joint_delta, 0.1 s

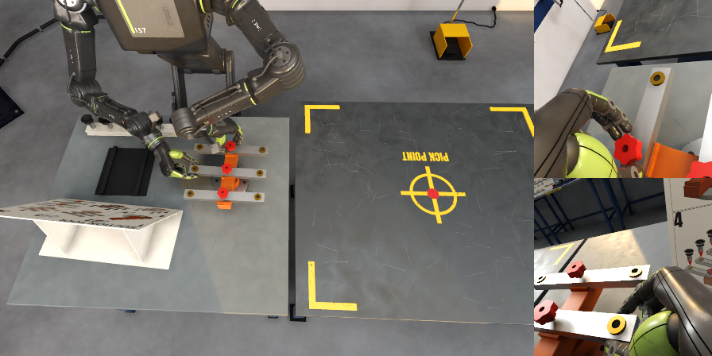R joints 22 19 -57 104 10 -38 91, 431 107 82, 2 84 -54, 100 -3 -1, 13, tips 15 26 124, 16 64 125, 6 45 63, -10 42 56, -22 41 51. L joints 88 35 -111 107 98 -103 -154, 349 216 109, 1 0 -100, 69 -72 1, 35, tips 16 -24 124, 23 -74 125, 6 -73 125, -10 -40 58, -22 -40 53. Torso joints 416. Base. Camera 898 385 965, -45 -4 -89, -4 100 -3

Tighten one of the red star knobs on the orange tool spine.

R499500500499499501500487t503533486i505467484m500500500r500500500l501499501 L478535533442587534636516t499511500i500495500m500494500r500500503l501501503 B500500500
